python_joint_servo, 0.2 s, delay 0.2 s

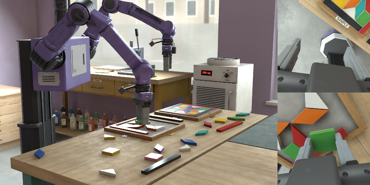R joints 138 16 10 102 -18 -48 -3, 507 -257 61, 0 0 -100, 58 -81 0, 47. L joints 154 4 -5 93 19 -72 15, 530 294 224, 0 0 -100, 0 -100 0, 94. Torso joints 765. Base. Camera 833 -1747 445, -22 96 -17, 98 22 -1
right.servo_j([2.402, 0.288, 0.176, 1.778, -0.310, -0.830, -0.052])
right.gripper.move(0.047)
left.servo_j([2.688, 0.061, -0.080, 1.617, 0.325, -1.256, 0.261])
left.gripper.move(0.094)
torso.move(0.765)
base.move(0.000, 0.000, 0.000)

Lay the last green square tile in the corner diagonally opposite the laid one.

right.servo_j([2.161, 0.160, 0.414, 1.429, -0.295, -1.021, -0.268])
right.gripper.move(0.043)
left.servo_j([2.689, 0.062, -0.080, 1.617, 0.325, -1.257, 0.261])
